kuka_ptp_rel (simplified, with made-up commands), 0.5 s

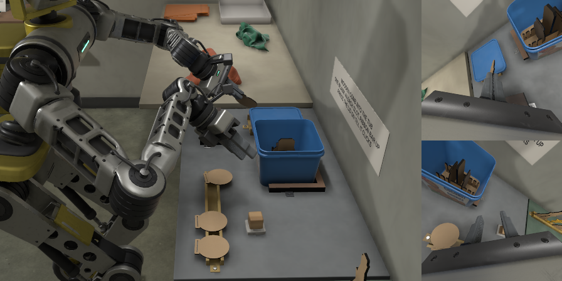R joints 60 37 -73 123 21 -96 -149, 484 -129 138, 72 -10 -69, 43 -71 56, 38. L joints 63 37 -74 122 24 -103 -150, 486 152 154, 70 21 -68, -39 -69 -61, 1. Torso joints 268. Base. Camera 382 -999 716, 2 85 -53, 100 -2 0

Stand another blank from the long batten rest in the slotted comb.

R: PTP_REL {A1 -6.14, A2 14.04, A3 -12.75, A4 10.07, A5 -23.04, A6 11.68, A7 -4.67}
L: PTP_REL {A1 13.20, A2 -12.15, A3 0.75, A4 -22.11, A5 21.88, A6 -0.12, A7 10.27}
L: GRIP(0.0)
SET_torso({t1 1.2})
